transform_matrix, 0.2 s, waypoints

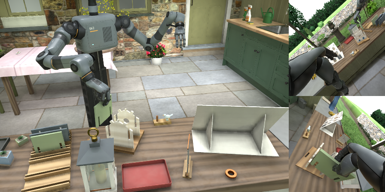R 672 -315 1083, 0 -3 -100, 86 51 -2, 3, tips 17 36 123, 24 55 124, 6 54 124, -13 42 57. L 503 401 1205, 17 -13 -98, -74 63 -22, 96, tips 17 13 122, 29 -106 123, 6 -107 125, -18 -107 121. Base. Camera 1585 -753 1640, -70 54 -47, 62 78 -3
right matrix: -0.509 0.860 0.001 0.672 0.860 0.509 -0.032 -0.315 -0.028 -0.016 -0.999 1.083; gripper: 0.003; thumb: 0.017 0.036 0.123; index: 0.024 0.055 0.124; middle: 0.006 0.054 0.124; ring: -0.013 0.042 0.057
left matrix: -0.647 -0.743 0.171 0.503 -0.762 0.633 -0.135 0.401 -0.008 -0.218 -0.976 1.205; gripper: 0.096; thumb: 0.017 0.013 0.122; index: 0.029 -0.106 0.123; middle: 0.006 -0.107 0.125; ring: -0.018 -0.107 0.121
base: 0.000 0.000 0.000

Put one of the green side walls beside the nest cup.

right matrix: -0.583 0.813 -0.005 0.674 0.812 0.582 -0.034 -0.289 -0.025 -0.024 -0.999 1.087; gripper: 0.000; thumb: 0.021 0.065 0.109; index: 0.023 0.040 0.118; middle: 0.006 0.040 0.117; ring: -0.013 0.041 0.057
